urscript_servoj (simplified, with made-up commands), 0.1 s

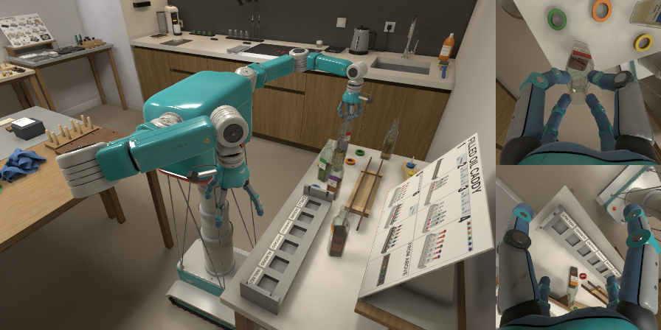R joints 76 100 -52 122 115 -99 -46, 332 -391 1140, 0 0 -100, 0 100 0, 126, tips 0 -73 123, 72 0 123, 0 72 123, -72 0 123. L joints 74 80 -68 85 -82 90 -50, 485 468 1033, 0 1 -100, 32 -95 -1, 34, tips 0 24 123, 23 0 123, 0 -23 123, -23 0 123. Torso joints 472. Base. Camera 603 -863 1627, -36 74 -57, 90 43 -2
right: servoj([1.3324, 1.7386, -0.9083, 2.1214, 1.9988, -1.7308, -0.7979])
right: rq_move(0)
right: set_thumb([0.000, -0.073, 0.123])
right: set_index([0.072, 0.000, 0.123])
right: set_middle([0.000, 0.072, 0.123])
right: set_ring([-0.072, 0.000, 0.123])
left: servoj([1.2885, 1.4020, -1.1905, 1.4843, -1.4385, 1.5664, -0.8740])
left: rq_move(187)
left: set_thumb([0.000, 0.024, 0.123])
left: set_index([0.023, 0.000, 0.123])
left: set_middle([0.000, -0.023, 0.123])
left: set_ring([-0.023, 0.000, 0.123])
set_torso([0.472])
set_base([0.000, 0.000, 0.0000])

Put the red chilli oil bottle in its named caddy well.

left: servoj([1.2885, 1.4020, -1.1905, 1.4836, -1.4382, 1.5667, -0.8751])
left: rq_move(204)
left: set_thumb([0.000, 0.019, 0.123])
left: set_index([0.018, 0.000, 0.123])
left: set_middle([0.000, -0.018, 0.123])
left: set_ring([-0.018, 0.000, 0.123])
set_base([0.000, 0.000, -0.0001])
